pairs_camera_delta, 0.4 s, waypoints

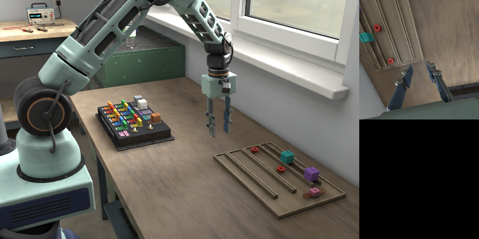R 131 28 1218, 6 91 41, -91 22 -36, 43. Base. Camera 645, 0 -91 -41

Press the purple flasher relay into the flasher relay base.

position x=+126 y=+31 z=-68 rotation rx=+0.6 ry=+0.4 rz=-0.9 | base forward=+0 left=+0 turn_left=+0.0
